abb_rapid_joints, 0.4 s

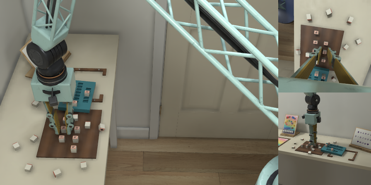R joints 33 55 104 0 20 58, 675 -413 42, 0 0 -100, 100 0 0, 27. Torso joints 244. Base. Camera 406 424 1035, 1 -71 -70, -100 -2 1
MoveAbsJ [32.6,55.3,104.3,-0.3,20.5,57.8], vmax, fine, tool0;
g_MoveTo 27.1;
Set_torso [243.6];
Set_base [0.0,0.0,0.0];

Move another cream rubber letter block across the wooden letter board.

MoveAbsJ [32.6,55.4,104.3,-0.2,20.3,57.3], vmax, fine, tool0;
g_MoveTo 9.1;
Set_base [-0.1,0.0,0.0];
